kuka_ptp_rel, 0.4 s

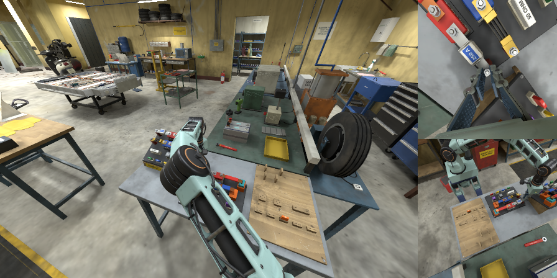R joints -67 67 -56 62 53 74 131, 504 436 83, 0 0 -100, -92 39 0, 13. Torso joints 399. Base. Camera 1 167 691, 75 30 -59, 37 -93 0

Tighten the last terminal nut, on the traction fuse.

PTP_REL {A1 -0.07, A2 -0.11, A3 0.04, A4 0.19, A5 -0.03, A6 -0.15, A7 -0.27}
GRIP(28.5)
